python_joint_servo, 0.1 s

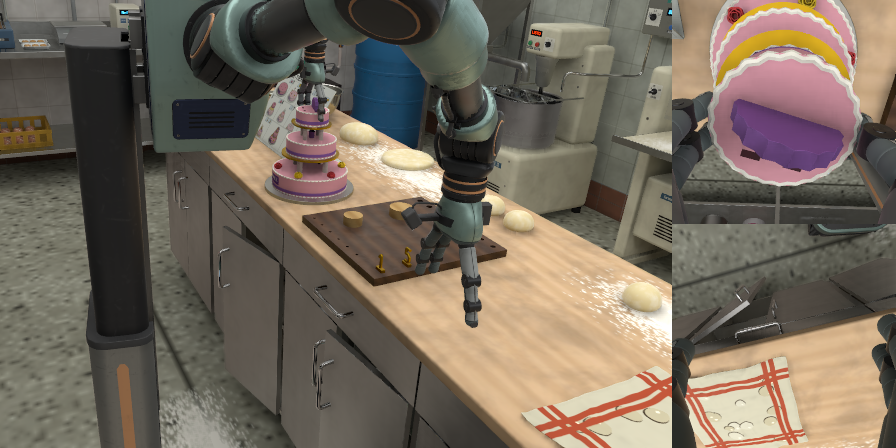R joints -28 119 130 -88 51 137, 359 -359 267, 0 0 -100, 0 100 0, 126, tips 0 -75 146, 12 74 147, -12 74 147. L joints 36 58 46 44 -97 65, 440 716 245, 1 0 -100, 20 -98 0, 91, tips 0 55 146, 12 -53 147, -12 -53 147. Torso joints 928. Base. Camera -56 -1075 727, 29 86 -41, 96 -29 6
right.servo_j([-0.483, 2.070, 2.277, -1.543, 0.890, 2.393])
right.gripper.move(0.126)
right.move_thumb(0.000, -0.075, 0.146)
right.move_index(0.012, 0.074, 0.147)
right.move_middle(-0.012, 0.074, 0.147)
left.servo_j([0.631, 1.019, 0.808, 0.771, -1.695, 1.132])
left.gripper.move(0.091)
left.move_thumb(0.000, 0.055, 0.146)
left.move_index(0.012, -0.053, 0.147)
left.move_middle(-0.012, -0.053, 0.147)
torso.move(0.928)
base.move(0.000, 0.000, 0.000)

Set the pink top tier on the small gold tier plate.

right.servo_j([-0.483, 2.071, 2.278, -1.543, 0.889, 2.394])
left.servo_j([0.631, 1.019, 0.807, 0.770, -1.694, 1.131])
left.gripper.move(0.098)
left.move_thumb(0.000, 0.059, 0.145)
left.move_index(0.012, -0.057, 0.147)
left.move_middle(-0.012, -0.057, 0.147)
